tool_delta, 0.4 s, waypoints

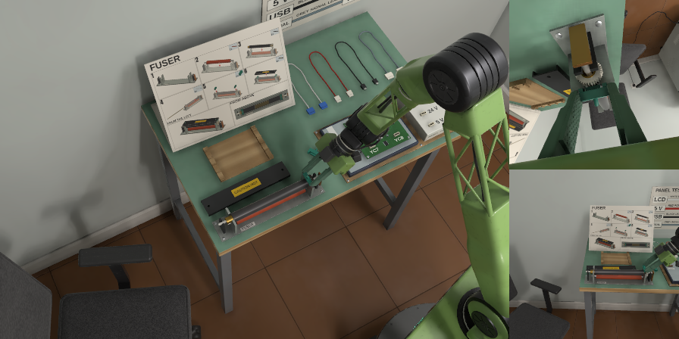R 190 1603 789, -59 74 -31, 47 0 -88, 37. Camera 1680, 2 89 45, 100 -2 0

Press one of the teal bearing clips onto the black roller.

R505500500500476500463
